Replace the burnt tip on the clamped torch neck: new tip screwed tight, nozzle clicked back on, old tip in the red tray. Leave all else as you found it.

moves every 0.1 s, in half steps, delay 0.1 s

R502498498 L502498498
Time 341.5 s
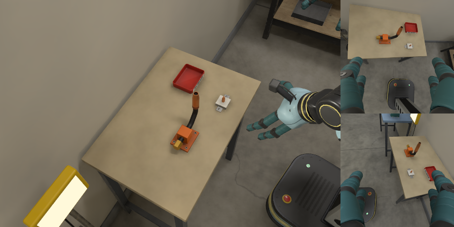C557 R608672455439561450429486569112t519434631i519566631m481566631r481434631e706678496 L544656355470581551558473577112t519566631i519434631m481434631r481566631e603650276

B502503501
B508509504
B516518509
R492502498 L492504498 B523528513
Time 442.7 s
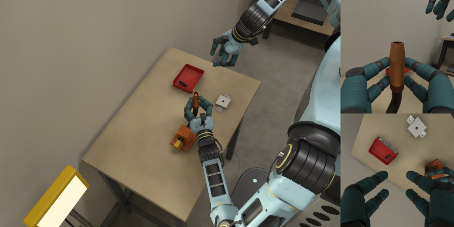C557 R525708446460591513515520403029t519477631i519523631m481523631r481477631e607650486 L504736417485500599599500515019t519518630i519482630m481482630r481518630e523711291

L501494499
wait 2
L501498499t500485494i500523489m500523489r500477489
Lt501500500i500501500m500501500r500501500
L501500499t500502500i500498500m500498500r500502500
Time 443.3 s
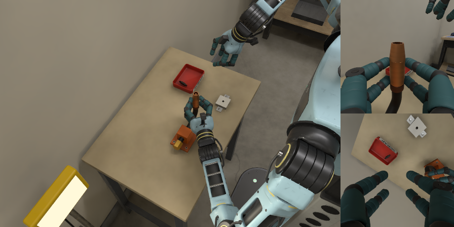C557 R525708446459591513515520403029t519477631i519523631m481523631r481477631e607650486 L504735417485500599599500515021t518518630i519482630m481482630r481518630e523711291

L501500496t500504500i500496500m500496500r500504500
L505500485t500510500i500489500m500489500r500511500
L506500469t500520501i500480500m500480500r500520500
L511496445t500516501i500484500m500484500r500517500
L513492427t500509500r500510500
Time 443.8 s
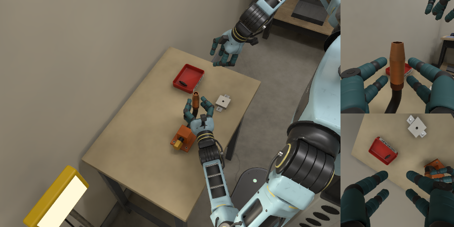C557 R525708446459591513515520403029t519477631i519523631m481523631r481477631e607650486 L504735415485500599599500515040t519529630i519472631m481472631r481528631e523710289

L516478413t500502500m500496500
L516464407
L517450408
L516444415
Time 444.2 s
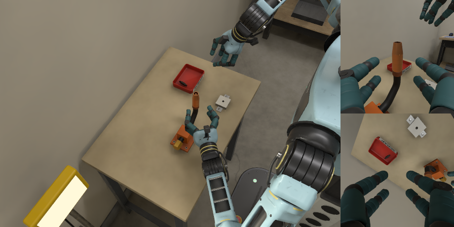C557 R525708446459591513515520403029t519477631i519523631m481523631r481477631e607650486 L506732401485500599599500515060t519538631i519462631m481462631r481538631e524703277

L514452434501500501500
L512464452
L508478473
hold
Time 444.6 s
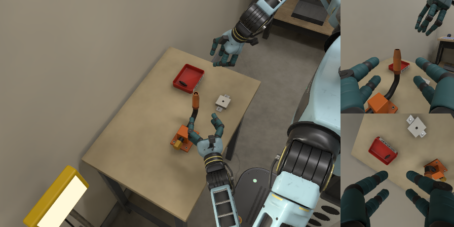C557 R525708445459591513515520403029t519477631i519523631m481523631r481477631e607650486 L508724389485501599599500515060t519538631i519462631m481462631r481538631e524690266

hold
hold
hold
hold
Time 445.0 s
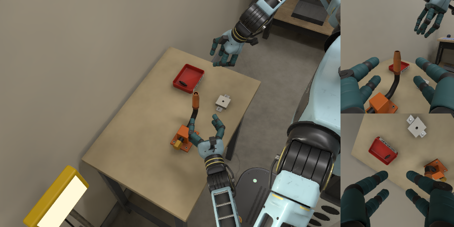C557 R525708446460591513515520403029t519477631i519523631m481523631r481477631e607650486 L508723388485500599599500515060t519538631i519462631m481462631r481538631e524689265

hold
hold
hold
hold
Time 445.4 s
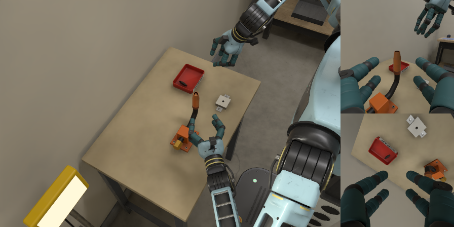C557 R525708446460591513515520403029t519477631i519523631m481523631r481477631e607650486 L508723387485500599599500515060t519538631i519462631m481462631r481538631e524689265

hold
hold
hold
hold
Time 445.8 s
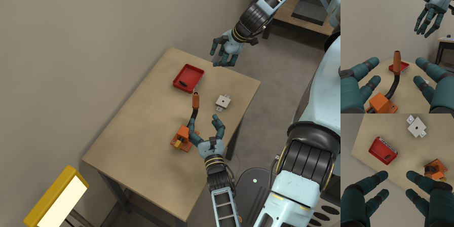C557 R525708446460591513515520403029t519477631i519523631m481523631r481477631e607650486 L508723387485500599599500515060t519538631i519462631m481462631r481538631e524689265

done
